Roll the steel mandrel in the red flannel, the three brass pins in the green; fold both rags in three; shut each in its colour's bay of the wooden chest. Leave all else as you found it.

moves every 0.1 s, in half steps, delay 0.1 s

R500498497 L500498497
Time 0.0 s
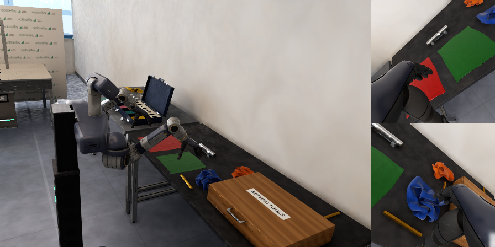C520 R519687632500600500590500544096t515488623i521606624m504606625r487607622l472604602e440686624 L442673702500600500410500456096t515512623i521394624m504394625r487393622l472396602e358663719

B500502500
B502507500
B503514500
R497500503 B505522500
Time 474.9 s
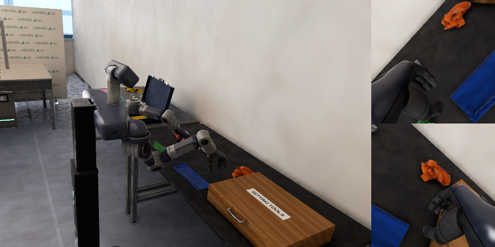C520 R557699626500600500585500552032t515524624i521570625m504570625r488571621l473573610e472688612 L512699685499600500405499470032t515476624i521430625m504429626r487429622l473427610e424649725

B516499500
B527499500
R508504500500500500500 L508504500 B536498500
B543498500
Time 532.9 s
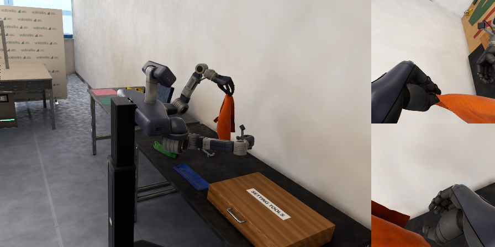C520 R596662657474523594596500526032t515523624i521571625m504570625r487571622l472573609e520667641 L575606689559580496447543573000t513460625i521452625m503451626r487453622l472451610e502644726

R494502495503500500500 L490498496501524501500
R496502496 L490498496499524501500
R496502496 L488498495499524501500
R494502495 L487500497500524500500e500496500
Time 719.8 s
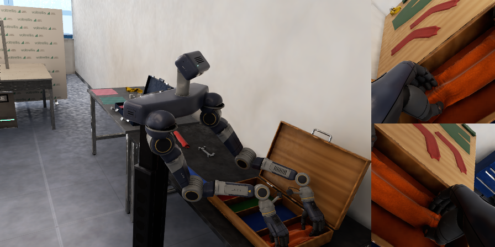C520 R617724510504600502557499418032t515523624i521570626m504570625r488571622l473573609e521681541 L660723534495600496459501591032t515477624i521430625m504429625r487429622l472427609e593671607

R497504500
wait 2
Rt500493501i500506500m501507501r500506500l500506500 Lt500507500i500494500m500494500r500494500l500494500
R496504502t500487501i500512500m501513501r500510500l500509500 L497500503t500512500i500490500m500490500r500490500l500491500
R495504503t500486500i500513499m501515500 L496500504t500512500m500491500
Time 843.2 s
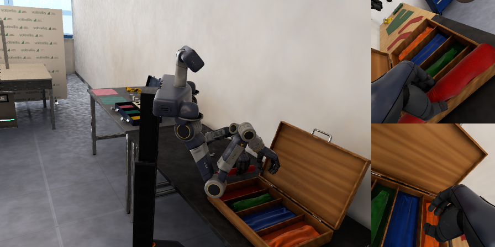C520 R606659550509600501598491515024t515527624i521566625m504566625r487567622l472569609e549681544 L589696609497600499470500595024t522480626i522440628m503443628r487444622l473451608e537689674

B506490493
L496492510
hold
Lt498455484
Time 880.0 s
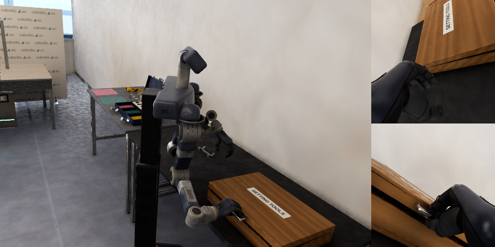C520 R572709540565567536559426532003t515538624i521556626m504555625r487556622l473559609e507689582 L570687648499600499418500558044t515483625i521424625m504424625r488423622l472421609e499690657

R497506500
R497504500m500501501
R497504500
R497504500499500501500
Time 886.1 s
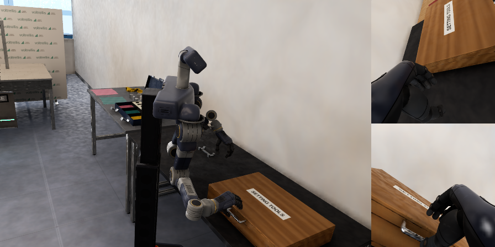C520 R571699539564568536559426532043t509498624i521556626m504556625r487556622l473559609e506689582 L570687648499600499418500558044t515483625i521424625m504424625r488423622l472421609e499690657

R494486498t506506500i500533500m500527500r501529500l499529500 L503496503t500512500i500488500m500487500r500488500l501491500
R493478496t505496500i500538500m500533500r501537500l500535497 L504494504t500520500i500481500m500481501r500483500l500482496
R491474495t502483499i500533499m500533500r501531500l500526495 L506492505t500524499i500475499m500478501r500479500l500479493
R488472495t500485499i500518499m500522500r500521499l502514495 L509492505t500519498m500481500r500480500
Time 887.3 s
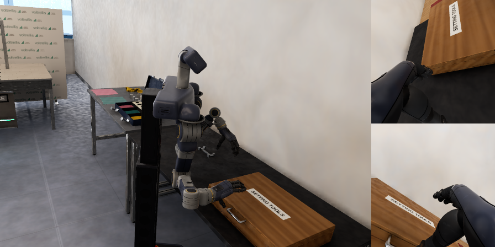C520 R566683536565568536559426532096t515488623i521604625m504606625r488607622l473602604e509691577 L575683651499600499418500558096t515512623i521395624m504394626r488393622l473397603e511693664

R494484498 L503494503
R496492499
hold
hold
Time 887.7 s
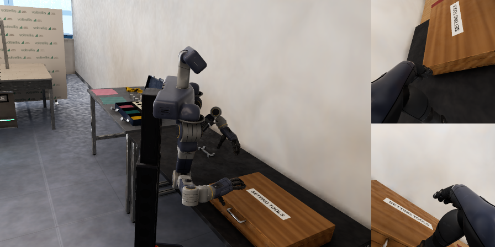C520 R565680536564568536559426532096t515488623i521604625m504606625r488607622l473602604e509691575 L576682651499600499418500558096t515512623i521395624m504394626r488393622l473397603e515693665

hold
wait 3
B497499500
B488495500
B476490500
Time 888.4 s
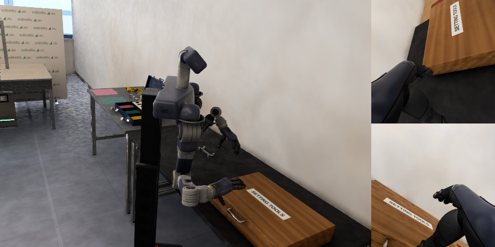C520 R564681536564568536560427533096t515488623i521604625m504606625r488607622l472602603e507691575 L575682651499600499418499558096t515512623i521395624m504394626r488393622l473397603e512693664

L490496496 B464486500
B454482500
B447479500
B444478500
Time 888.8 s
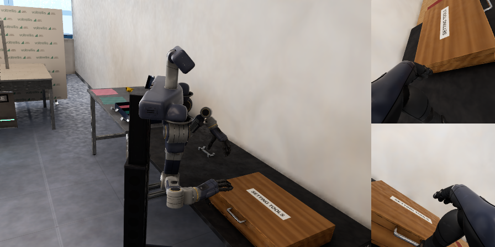C520 R543680528565567536559426532096t515488623i521604625m504606625r488607622l472602603e488691568 L554682643499600499418500558096t515512623i521395624m504394626r488393622l473397603e492693657

R501500499 B445479500
B448480501
B454482501
B463486500
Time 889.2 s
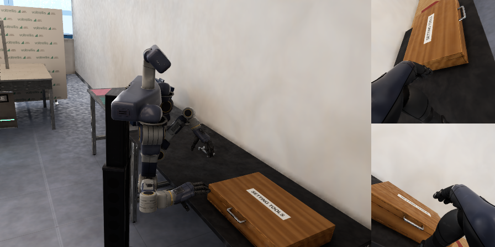C520 R520680520565567536559426532096t515488623i521604625m504606625r488607622l472603603e464691560 L531682635499600500418500558096t515512623i521395624m504394626r488393622l473397603e470693650

B475490500
B487495500
hold
hold
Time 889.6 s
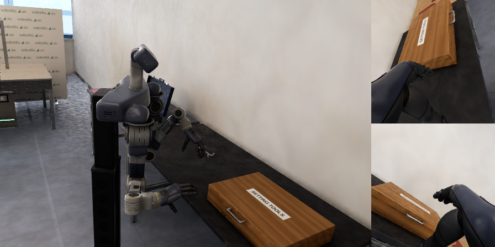C520 R512680518565567536559426532096t515488623i521604625m504606625r488607622l472603603e457691558 L523682633499600500418500558096t515512623i521395624m504394626r488393622l473397603e462693647

hold
hold
hold
hold
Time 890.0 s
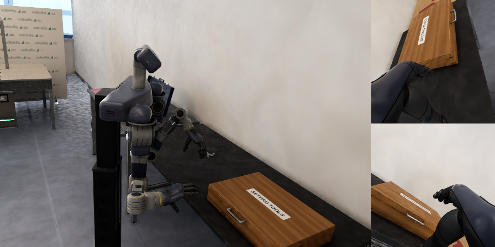C520 R513680518564568536559426532096t515488623i521604625m504606625r488607622l472603603e457691558 L524682633499600499418500558096t515512623i521395624m504394626r488393622l473397603e462693647

hold
hold
hold
hold
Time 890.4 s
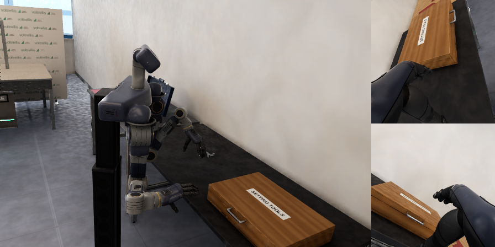C520 R513680518564568536559426532096t515488623i521604625m504606625r488607622l472603603e457691558 L524682633499600499418500558096t515512623i521395624m504394626r488393622l473397603e462693647

hold
hold
hold
hold
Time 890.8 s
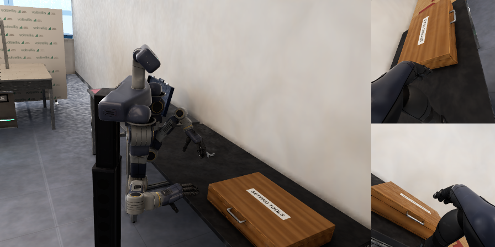C520 R513680518564568536559426532096t515488623i521604625m504606625r488607622l472603603e457691558 L524682633499600499418500558096t515512623i521395624m504394626r488393622l473397603e462693647

hold
hold
hold
hold
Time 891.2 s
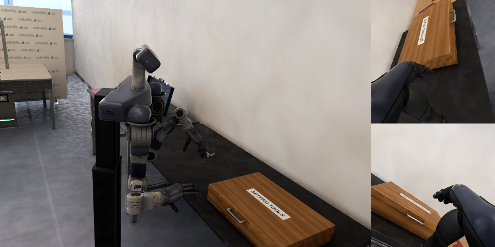C520 R513680518564568536559426532096t515488623i521604625m504606625r488607622l472603603e457691558 L524682633499600499418500558096t515512623i521395624m504394626r488393622l473397603e462693647

hold
hold
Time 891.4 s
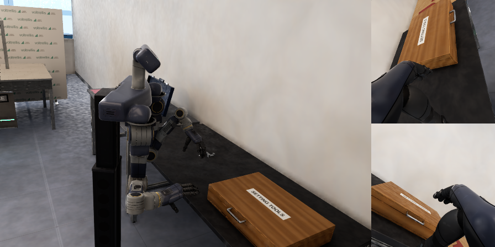C520 R513680518564568536559426532096t515488623i521604625m504606625r488607622l472603603e457691558 L524682633499600499418500558096t515512623i521395624m504394626r488393622l473397603e462693647

hold
hold
hold
hold
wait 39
done
